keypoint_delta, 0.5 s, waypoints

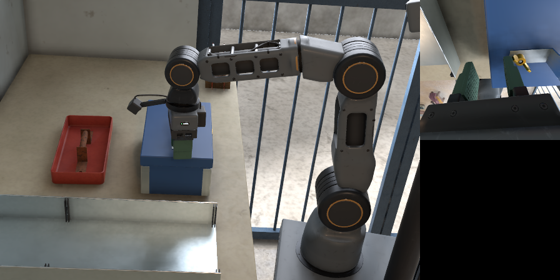R -17 696 1080, 1 100 0, -14 0 99, 41. Base. Camera 1648, 3 53 85, 100 -6 0

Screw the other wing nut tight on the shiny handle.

R462501518500499501498499500 B500500500
